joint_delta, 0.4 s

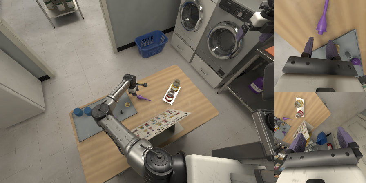R joints 129 16 -121 54 -50 99 -149, 622 -163 583, 0 0 -100, 0 -100 0, 94. L joints 56 55 -71 78 85 -74 -79, 542 400 92, -2 -20 -98, -99 14 0, 39. Torso joints 552. Base. Camera 47 287 1002, 48 10 -87, 13 -99 -4

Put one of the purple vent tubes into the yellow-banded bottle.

R500500500501500499500500 L499491479476505520471500 B500500500
